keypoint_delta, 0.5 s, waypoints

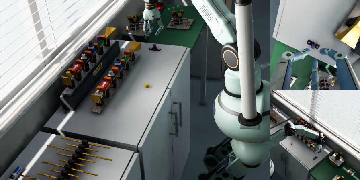R 20 894 1774, 0 100 -1, -93 1 36, 32, tips 0 -24 146, 21 12 147, -21 12 146. Base. Camera 1002, -5 58 81, 100 9 0

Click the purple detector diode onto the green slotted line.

R506550507496500504504500500t500500499i500500500m500500500 B500499500
